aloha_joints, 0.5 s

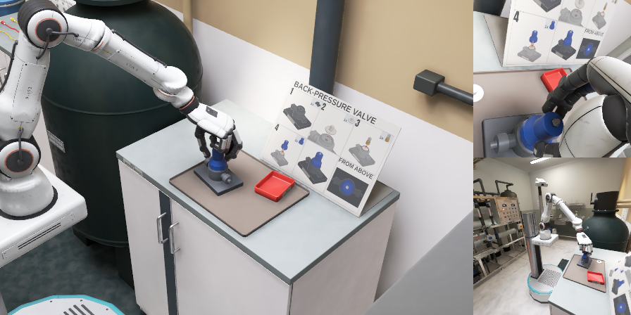R joints 17 16 117 -65 28 75, 601 -230 972, 1 -1 -100, 64 -77 2, 44, tips 21 34 176, 33 99 178, 9 99 178, -14 59 84, -31 58 77. Torso joints 565. Camera -477 -1286 2055, 60 54 -59, 68 -73 2
[0.292, 0.283, 2.049, -1.128, 0.491, 1.317, 0.32, 0.021, 0.034, 0.176, 0.033, 0.099, 0.178, 0.009, 0.099, 0.178, -0.014, 0.059, 0.084, -0.031, 0.058, 0.077, 0.565]

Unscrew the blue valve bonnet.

[0.157, 0.514, 1.697, -1.118, 1.310, 1.699, 0.32, 0.021, 0.034, 0.177, 0.033, 0.099, 0.178, 0.009, 0.099, 0.177, -0.014, 0.057, 0.093, -0.030, 0.055, 0.084, 0.565]
